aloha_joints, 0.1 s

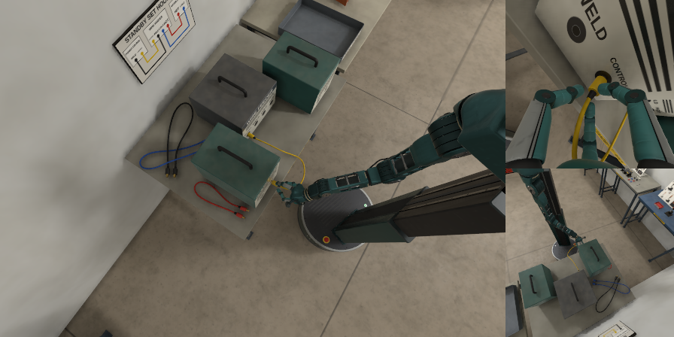R joints -61 -6 76 15 -24 73, 339 322 858, 79 28 -54, 54 -73 41, 27, tips 0 -19 152, 20 12 153, -19 11 152. Torso joints 842. Base. Camera 187 577 2102, 24 -16 -96, -62 -78 -3
[-1.065, -0.097, 1.322, 0.259, -0.420, 1.277, 0.18, 0.000, -0.019, 0.152, 0.020, 0.012, 0.153, -0.019, 0.011, 0.152, 0.842, 0.000, 0.000, 0.000]

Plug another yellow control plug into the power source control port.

[-1.065, -0.090, 1.301, 0.259, -0.416, 1.276, 0.14, 0.000, -0.014, 0.152, 0.019, 0.011, 0.152, -0.015, 0.009, 0.152, 0.841, 0.000, 0.000, 0.000]
